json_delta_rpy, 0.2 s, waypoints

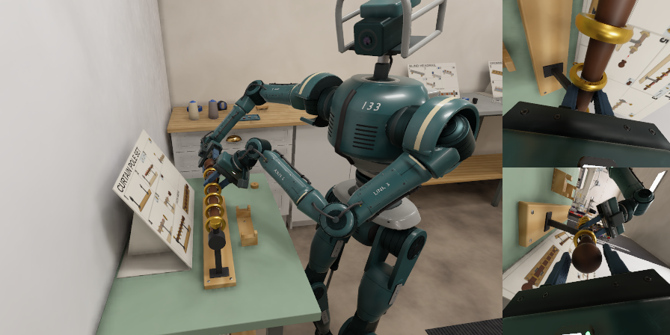R 405 -364 126, 35 94 0, -52 19 83, 60. L 458 -232 123, 55 -49 -67, 66 -24 72, 27. Base. Camera 763 592 605, -43 -79 -43, -87 49 -1

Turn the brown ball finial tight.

{"right": {"position": {"x": 0.4, "y": 0.3, "z": 0.4}, "rotation": {"roll": -11.2, "pitch": -26.9, "yaw": 2.7}}, "left": {"position": {"x": 0.7, "y": 0.8, "z": 0.7}, "rotation": {"roll": -0.1, "pitch": 0.0, "yaw": 0.1}, "grip": 0.00}, "base": {"forward": -0.1, "left": -0.1, "turn_left": 0.0}}
